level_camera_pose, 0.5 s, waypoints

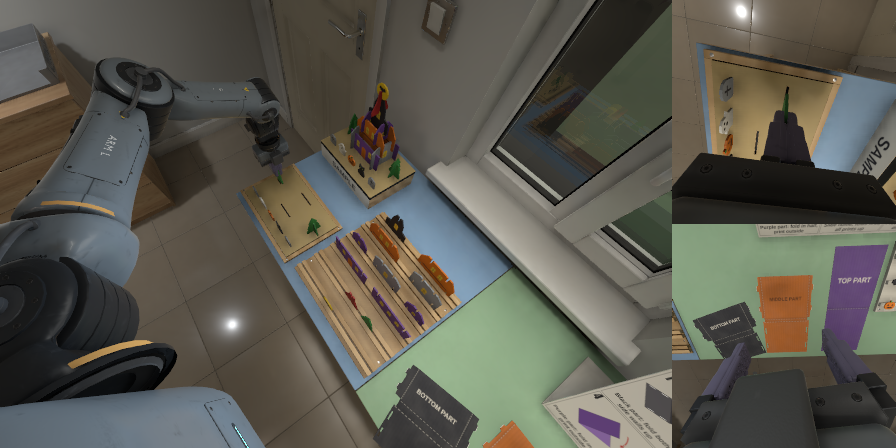R 415 583 -205, 0 100 0, 68 0 -74, 94. L -192 750 580, 0 100 -1, 83 0 56, 3. Base. Head 47 63. Camera 837, 0 89 46, 100 0 0
R604646199500600500568500426094 L452688395500600499583500556003 B500500500 E500500

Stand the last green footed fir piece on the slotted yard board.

L450691398500600500583500556000
